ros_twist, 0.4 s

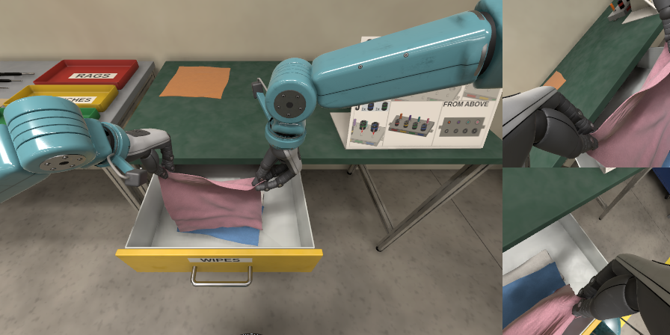R 449 -19 940, -10 60 -80, 13 -78 -61, 0, tips 16 42 126, 22 52 126, 5 46 125. L 461 181 961, 5 -1 -100, -96 26 -5, 0, tips 13 -42 124, 22 -49 125, 6 -51 125. Base. Head 0 49. Camera 165 0 1311, 66 0 -75, 0 -100 0

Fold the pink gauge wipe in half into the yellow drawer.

right_twist: {linear: {x: 0.016, y: 0.001, z: -0.056}, angular: {x: 0.01, y: -0.01, z: 0.01}}
right_gripper: {position: 0.000}
right_thumb: {thumb_x: 0.000, thumb_y: 0.000, thumb_z: 0.000}
right_index: {index_x: 0.000, index_y: 0.000, index_z: 0.000}
right_middle: {middle_x: 0.000, middle_y: 0.000, middle_z: 0.000}
left_twist: {linear: {x: 0.014, y: 0.001, z: -0.057}, angular: {x: 0.00, y: -0.01, z: 0.00}}
left_gripper: {position: 0.000}
left_thumb: {thumb_x: 0.000, thumb_y: 0.000, thumb_z: 0.000}
left_index: {index_x: 0.000, index_y: 0.000, index_z: 0.000}
left_middle: {middle_x: 0.000, middle_y: 0.000, middle_z: 0.000}
cmd_vel: {linear: {x: 0.000, y: 0.000}, angular: {z: 0.000}}
head: {pan: 0.00, tilt: 0.00}
